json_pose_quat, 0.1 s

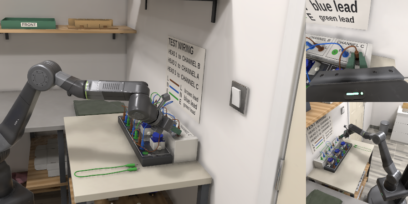R 532 -600 122, 78 -23 -58, -27 -96 0, 12. Base. Camera -481 -1269 636, 75 59 -31, 63 -78 4
{"arm": {"position": [0.532, -0.600, 0.122], "rotation": [0.065, 0.880, -0.121, 0.454], "gripper": 0.012}, "base": [0.000, 0.000, 0.000]}

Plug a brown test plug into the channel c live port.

{"arm": {"position": [0.532, -0.600, 0.108], "rotation": [0.061, 0.886, -0.123, 0.443], "gripper": 0.000}}
